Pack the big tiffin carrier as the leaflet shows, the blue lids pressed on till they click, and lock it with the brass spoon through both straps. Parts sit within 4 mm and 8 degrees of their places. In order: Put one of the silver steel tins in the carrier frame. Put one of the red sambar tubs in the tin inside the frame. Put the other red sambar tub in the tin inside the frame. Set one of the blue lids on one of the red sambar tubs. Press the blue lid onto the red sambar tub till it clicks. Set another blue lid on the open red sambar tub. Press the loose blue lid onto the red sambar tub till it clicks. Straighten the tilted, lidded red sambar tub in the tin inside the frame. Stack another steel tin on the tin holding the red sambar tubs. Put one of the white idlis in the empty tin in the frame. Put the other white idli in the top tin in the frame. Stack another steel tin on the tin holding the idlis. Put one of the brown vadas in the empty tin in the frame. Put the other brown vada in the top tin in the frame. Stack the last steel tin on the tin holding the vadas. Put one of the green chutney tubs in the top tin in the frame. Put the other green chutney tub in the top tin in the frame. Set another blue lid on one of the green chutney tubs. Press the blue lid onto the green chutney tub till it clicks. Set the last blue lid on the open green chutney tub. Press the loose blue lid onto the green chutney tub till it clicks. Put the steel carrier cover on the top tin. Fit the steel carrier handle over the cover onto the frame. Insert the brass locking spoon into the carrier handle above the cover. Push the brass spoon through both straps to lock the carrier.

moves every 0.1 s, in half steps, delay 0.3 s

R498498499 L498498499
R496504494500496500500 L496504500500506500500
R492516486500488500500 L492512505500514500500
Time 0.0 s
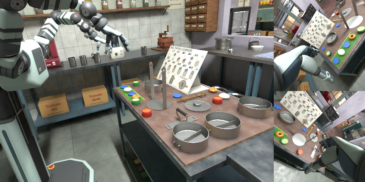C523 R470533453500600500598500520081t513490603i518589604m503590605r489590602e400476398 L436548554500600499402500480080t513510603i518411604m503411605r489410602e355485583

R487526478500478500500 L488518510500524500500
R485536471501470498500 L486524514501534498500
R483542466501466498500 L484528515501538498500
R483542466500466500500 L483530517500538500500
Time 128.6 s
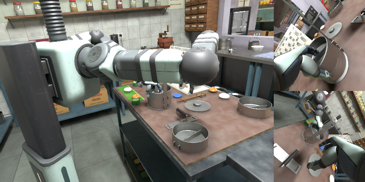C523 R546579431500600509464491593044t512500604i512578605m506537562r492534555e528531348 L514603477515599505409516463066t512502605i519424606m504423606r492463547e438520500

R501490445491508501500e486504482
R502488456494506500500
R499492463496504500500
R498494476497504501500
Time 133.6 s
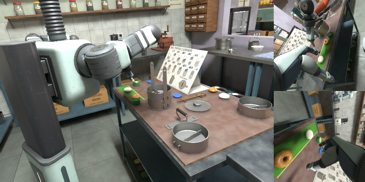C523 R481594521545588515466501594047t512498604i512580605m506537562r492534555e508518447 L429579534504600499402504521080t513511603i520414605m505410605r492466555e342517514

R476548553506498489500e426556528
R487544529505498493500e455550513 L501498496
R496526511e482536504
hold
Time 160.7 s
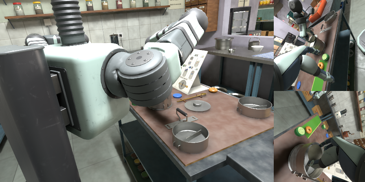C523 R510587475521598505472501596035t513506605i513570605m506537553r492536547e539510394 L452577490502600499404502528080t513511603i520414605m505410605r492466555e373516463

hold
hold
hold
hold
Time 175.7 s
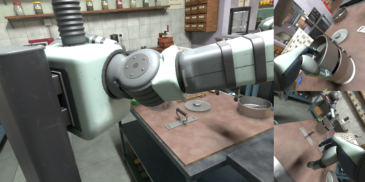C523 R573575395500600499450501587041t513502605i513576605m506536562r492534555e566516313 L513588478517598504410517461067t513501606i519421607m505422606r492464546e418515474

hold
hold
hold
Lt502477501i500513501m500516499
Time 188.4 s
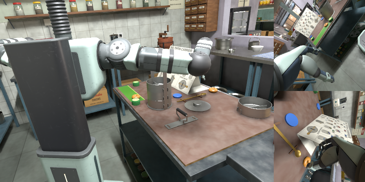C523 R586590495544589511476500597046t513499605i513579605m506536562r492534555e549544405 L362576531502600500403503476080t513510603i520411604m505411605r492466556e307517468

R558526556501532481500
R535532560501526485500
R514542548501516492500
R502546529501508496500
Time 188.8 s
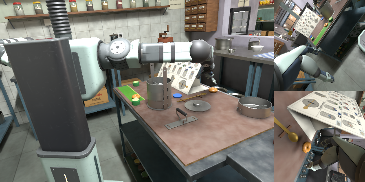C523 R606599500555584499500501600046t513499605i513579605m506536562r492534555e551532418 L363576531502600501403502476080t513510603i520411604m505411605r492466556e307517468

R496530509501504498500
hold
R496498499
hold
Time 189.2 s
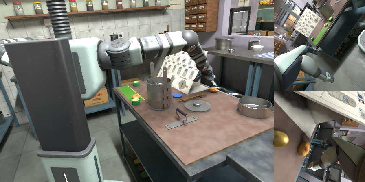C523 R612606509560579491514501599046t513499605i513579605m506536562r492534555e548528440 L362577531502600500403502476080t513510603i520411604m505411605r492466556e307517468

hold
hold
hold
hold
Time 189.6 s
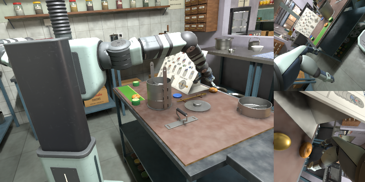C523 R612609510561579491515500599046t513499605i513579605m506536562r492534555e548529441 L362576531502600501403503476080t513510603i520411604m505411605r492466556e307517468

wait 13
R498512499
R497524501
R497528501
R499528502
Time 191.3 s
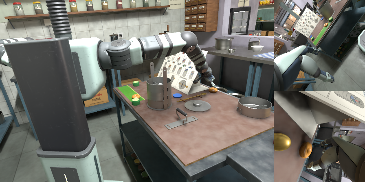C523 R612609510561579491515500599046t513499605i513579605m506536562r492534555e548529441 L362576531502600500403502476080t513510603i520411604m505411605r492466556e307517468

R498528499
R499522497
R499512497
hold
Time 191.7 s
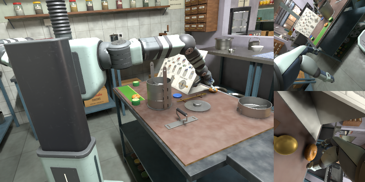C523 R612614511561579490515501599046t513499605i513579605m506536562r492534555e547532445 L362576531502600500403502476080t513510603i520411604m505411605r492466556e307517468

hold
Rt500502500i500498500
Rt500505500i500495500
Ri500495500
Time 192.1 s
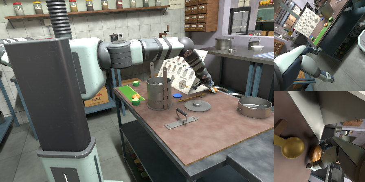C523 R612619511561579491515500599046t513499605i513579605m506536562r492534555e546534447 L362576531502600500403502476080t513510603i520411604m505411605r492466556e307517468

Rt500504500i500495500
Rt500504500i500495500
Rt500504500i500495500
Ri500495500
Rt499500500i500499500
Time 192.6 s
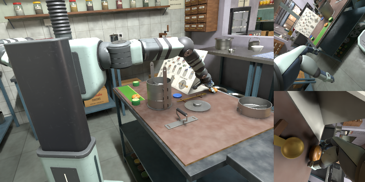C523 R612619511561579491515500599038t513504605i513573605m506536562r492534555e546534447 L362576531502600500403503476080t513510603i520411604m505411605r492466556e307517468

Rt500504500i500495500
Rt500510500i500490500m500500498r500500498
Rt501515499i501485499m500500497
Rr500500497
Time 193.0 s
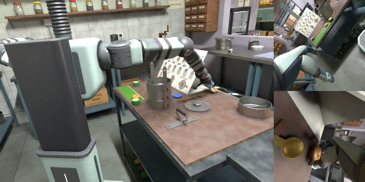C523 R612619511561579491515500599035t512506605i513571605m506536562r492534555e546534447 L362576531502600500403502476080t513510603i520411604m505411605r492466556e307517468

Rt501516499i501485498m500500497
Rm500500497r500500498
Rr500500498
Rm500500497r500500498
hold
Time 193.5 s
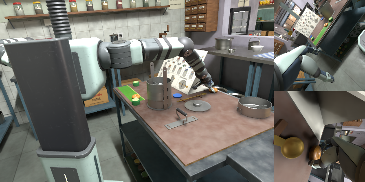C523 R612618511561579491515500599033t513507605i513569606m506536559r492534552e546534447 L362576531502600500403502476080t513510603i520411604m505411605r492466556e307517468

Rm500500497r500500498
hold
hold
Rm500501499r500501499
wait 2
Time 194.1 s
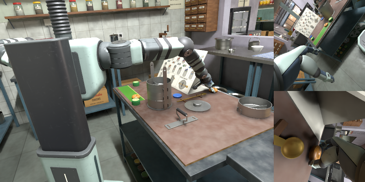C523 R612618511561579491515500599033t513507605i512568605m506536554r492534549e546534447 L362576531502600500403502476080t513510603i520411604m505411605r492466556e307517468

hold
Rr500501499
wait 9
R499474497
R496448492
R489428472e519460432
R476422455500498500500e522472395
R467428447500496500500e518506379
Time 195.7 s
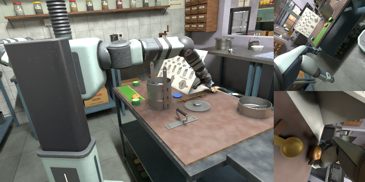C523 R612618511561579491514501599033t513507605i512568605m506537553r492536547e547533446 L362576531502600500403502476080t513510603i520411604m505411605r492466556e307517468

R458436448500496500500
R443440457500494500500
R432436470500494500500
R425430484498496499500
